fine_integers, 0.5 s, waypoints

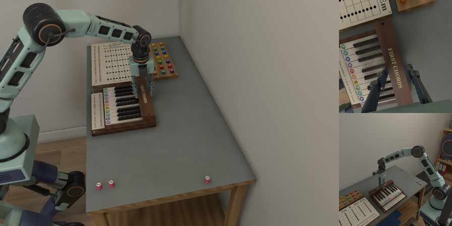R 550 222 81, 0 11 -99, 100 0 0, 51. Base. Camera 458 -790 839, 15 74 -66, 98 -21 -1
54961,22170,8065,-21650,-21615,-1205,5094,0,0,0

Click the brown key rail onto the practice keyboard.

54965,22184,8065,-21669,-21621,-1180,6215,-4,9,0
